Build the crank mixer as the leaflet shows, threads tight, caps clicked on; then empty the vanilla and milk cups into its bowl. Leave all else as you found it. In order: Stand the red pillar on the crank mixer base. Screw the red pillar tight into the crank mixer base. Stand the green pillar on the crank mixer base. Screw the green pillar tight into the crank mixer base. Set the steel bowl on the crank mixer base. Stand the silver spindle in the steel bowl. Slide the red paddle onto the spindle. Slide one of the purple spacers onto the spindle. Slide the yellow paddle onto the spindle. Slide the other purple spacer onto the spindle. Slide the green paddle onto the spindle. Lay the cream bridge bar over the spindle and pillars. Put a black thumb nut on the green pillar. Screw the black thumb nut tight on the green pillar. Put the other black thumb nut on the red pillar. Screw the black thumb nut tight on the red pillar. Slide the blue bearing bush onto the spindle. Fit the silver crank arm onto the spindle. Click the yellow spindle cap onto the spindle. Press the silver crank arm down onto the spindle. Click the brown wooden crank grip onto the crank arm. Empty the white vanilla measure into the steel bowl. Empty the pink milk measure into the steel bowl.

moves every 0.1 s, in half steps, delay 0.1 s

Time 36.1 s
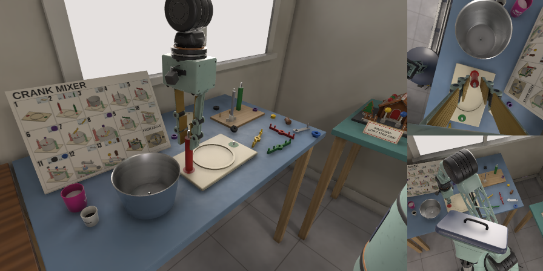C531 R494589398499600500413499550035e546401372

R501500502502420499500
R500500500500418500500
R500500500500418500500
R500500500501420502500
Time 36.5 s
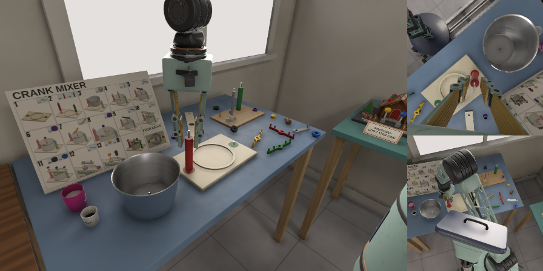C531 R495589398499600500400499491035e546401372

R500500500501420502500
R500500500500418500500
R500500500502418499500
R500500500502438499500
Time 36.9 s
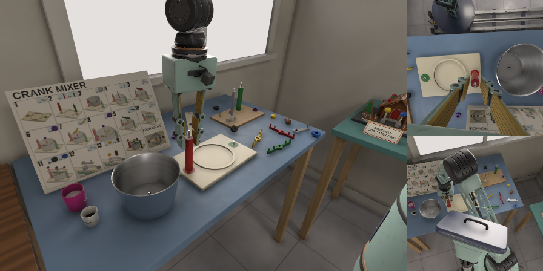C531 R494589398499600500424499435035e546401372

R500500500500470500500
R500500500
hold
R500500500500502500478
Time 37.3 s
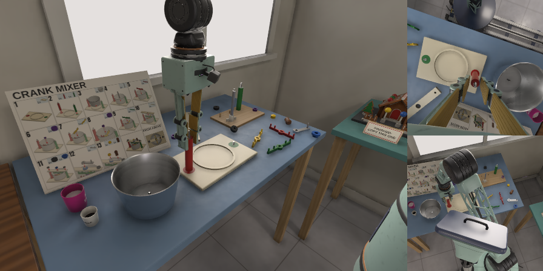C531 R494589398499600500439499421035e546401372

hold
R500500500
hold
hold
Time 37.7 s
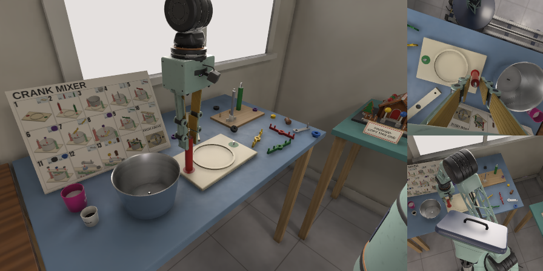C531 R495589398499600500439499421024e546401372

hold
R500500500500518500500
R500500500500550500500
R500500500500574500500
